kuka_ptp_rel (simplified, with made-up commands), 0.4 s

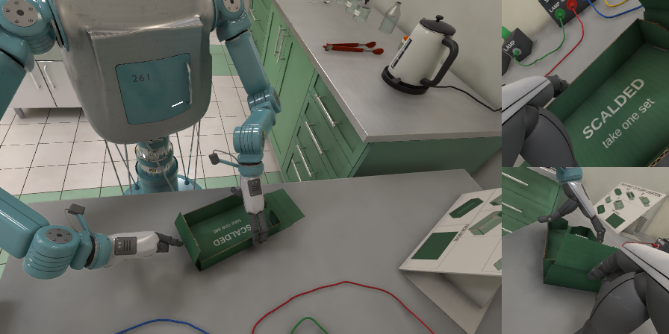R joints 56 47 -62 81 115 -54 -47, 493 -169 46, -19 36 -91, 48 85 23, 70, tips 16 -12 123, 14 103 124, 6 44 75. L joints 42 16 -46 99 19 -82 41, 519 66 27, -8 -6 -100, -99 16 7, 96, tips 15 37 106, 21 -130 107, 4 -130 109. Torso joints 307. Base. Camera 824 -227 695, -50 46 -74, 55 82 14

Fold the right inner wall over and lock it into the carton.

R: GRIP(71.3)
R: SET_index({index_x 1.1, index_y 0.9, index_z 0.3})
